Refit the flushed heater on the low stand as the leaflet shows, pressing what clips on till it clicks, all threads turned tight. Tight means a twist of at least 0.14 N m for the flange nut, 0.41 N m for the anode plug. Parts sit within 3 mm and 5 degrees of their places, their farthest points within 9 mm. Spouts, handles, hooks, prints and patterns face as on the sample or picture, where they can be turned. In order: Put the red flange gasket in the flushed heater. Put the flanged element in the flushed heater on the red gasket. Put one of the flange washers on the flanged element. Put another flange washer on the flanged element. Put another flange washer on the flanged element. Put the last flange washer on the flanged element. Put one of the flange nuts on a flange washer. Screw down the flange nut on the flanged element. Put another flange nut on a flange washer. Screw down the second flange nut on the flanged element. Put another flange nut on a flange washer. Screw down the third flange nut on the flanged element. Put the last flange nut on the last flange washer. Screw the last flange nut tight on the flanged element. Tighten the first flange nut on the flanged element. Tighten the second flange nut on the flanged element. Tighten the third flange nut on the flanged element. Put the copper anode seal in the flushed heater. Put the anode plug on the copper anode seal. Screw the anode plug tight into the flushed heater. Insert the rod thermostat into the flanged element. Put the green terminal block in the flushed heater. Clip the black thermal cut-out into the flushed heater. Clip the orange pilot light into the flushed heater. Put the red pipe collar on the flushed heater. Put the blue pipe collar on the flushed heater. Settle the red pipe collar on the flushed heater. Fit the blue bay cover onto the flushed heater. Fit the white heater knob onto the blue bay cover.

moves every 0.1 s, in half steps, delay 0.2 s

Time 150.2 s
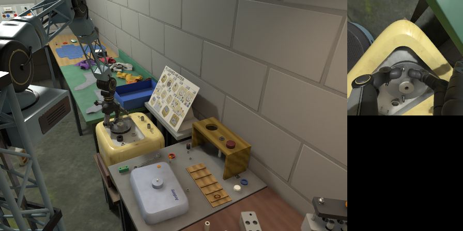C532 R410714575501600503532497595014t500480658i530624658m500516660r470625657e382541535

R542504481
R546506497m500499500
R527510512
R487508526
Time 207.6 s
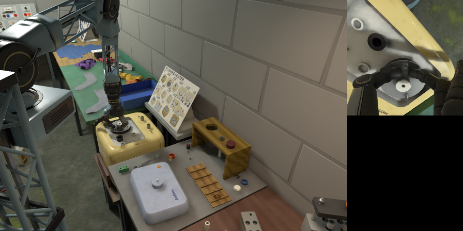C532 R417714565497600501407496536012t500482658i530625657m500517660r470621660e415537528

R505506472
R521506513
R521506543
R505506547
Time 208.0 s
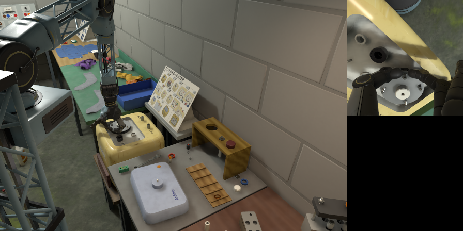C532 R416714558497600502407496536013t500481658i530625657m500517660r470621660e411535529

R489508529
R473508488
R470506455
R487506452
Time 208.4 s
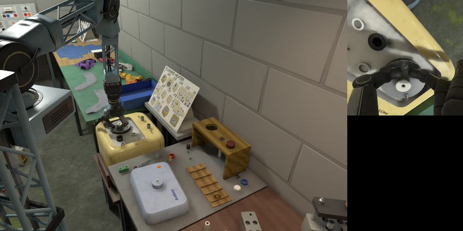C532 R418714565497600501407496536013t500481658i530625657m500517660r470621660e415537528

R506506474
R521506513
R520506544
R505508547
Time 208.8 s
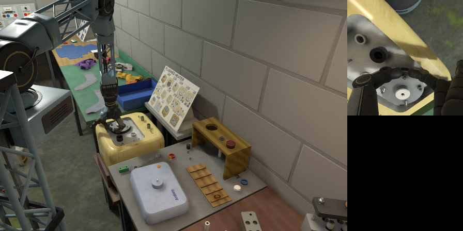C532 R416714558497600502407496536013t500481658i530625657m500517660r470621660e412535529

R489508529
R474506487
R470506455
R487506452
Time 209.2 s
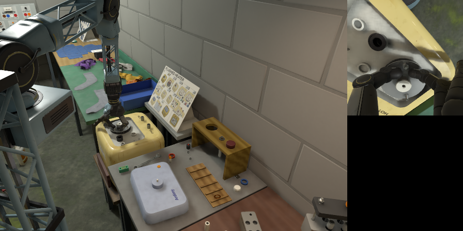C532 R418714565497600501407496536013t500481658i530625657m500517660r470621660e416537528

R504506475
R519506514
R521508543
R515508540
